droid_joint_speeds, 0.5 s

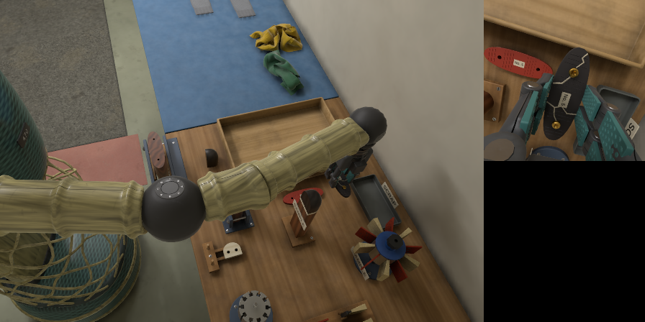R joints 93 7 75 42 103 82 -72, 1007 -15 101, 0 0 -100, 96 28 0, 40. Torso joints 643. Base. Camera 678 -522 983, 5 53 -85, 100 -2 5

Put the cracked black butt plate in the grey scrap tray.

[0.00, 0.00, 0.00, 0.00, 0.00, 0.00, 0.00, 0.72, 0.000, 0.013, 0.000, 0.000]
